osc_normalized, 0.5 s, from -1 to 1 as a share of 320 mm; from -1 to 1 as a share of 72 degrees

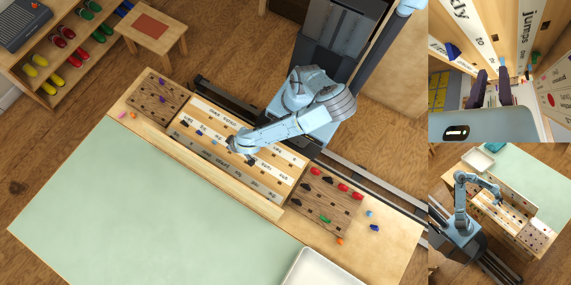R 469 -117 79, 0 -44 -90, 100 -1 0, 22. Base. Camera 863 173 1342, -27 -26 -93, -57 82 -6

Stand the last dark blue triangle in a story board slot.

[-0.028, 0.418, -0.003, 0.070, -0.009, -0.024, 0.39, 0.000, 0.000, 0.000]
